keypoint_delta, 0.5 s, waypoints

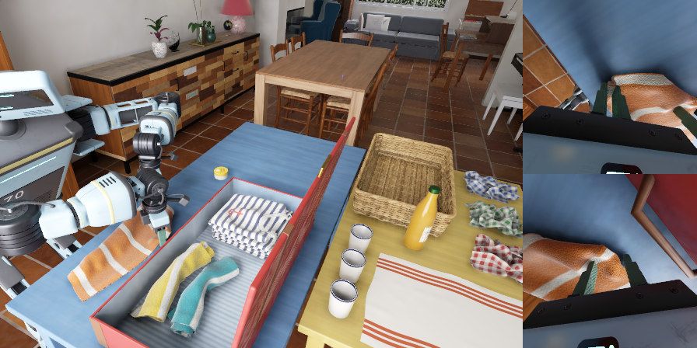R -285 726 752, -2 100 5, 50 5 -87, 47. L -347 710 939, 2 100 -3, 44 -4 -90, 10. Base. Camera 740, 2 54 84, 100 -4 0

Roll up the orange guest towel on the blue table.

R494503511510501482489498519 L501500500497500504501500496 B500500500
